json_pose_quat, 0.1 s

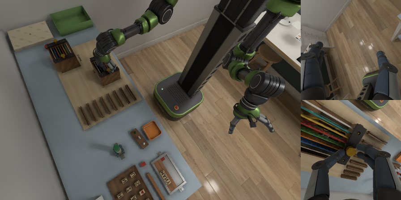R 681 -164 155, -8 13 -99, -53 84 15, 28, tips 0 -23 146, 12 22 146, -12 22 147. L 336 535 319, -18 68 -71, 67 -45 -59, 126, tips 0 75 145, 12 -74 147, -12 -74 147. Base. Camera 828 388 917, -30 -30 -91, -83 55 9
{"right": {"position": [0.681, -0.164, 0.155], "rotation": [0.023, 0.277, -0.958, -0.072], "gripper": 0.028, "thumb": [0.000, -0.023, 0.146], "index": [0.012, 0.022, 0.146], "middle": [-0.012, 0.022, 0.147]}, "left": {"position": [0.336, 0.535, 0.319], "rotation": [0.374, -0.849, -0.369, -0.057], "gripper": 0.126, "thumb": [0.000, 0.075, 0.145], "index": [0.012, -0.074, 0.147], "middle": [-0.012, -0.074, 0.147]}, "base": [0.000, 0.000, 0.000]}

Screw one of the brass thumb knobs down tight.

{"right": {"position": [0.680, -0.164, 0.153], "rotation": [0.039, 0.560, -0.826, -0.059], "index": [0.012, 0.021, 0.146]}, "left": {"rotation": [0.373, -0.849, -0.370, -0.058]}}
